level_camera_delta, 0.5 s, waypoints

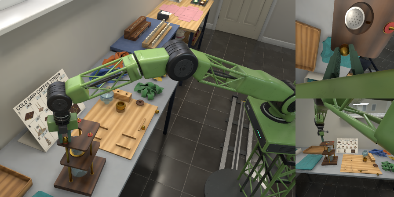R -259 870 746, 0 100 0, 97 0 26, 22. Base. Camera 1189, 7 63 78, 99 -10 0

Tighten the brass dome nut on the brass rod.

R501500501500593500478 B500500500
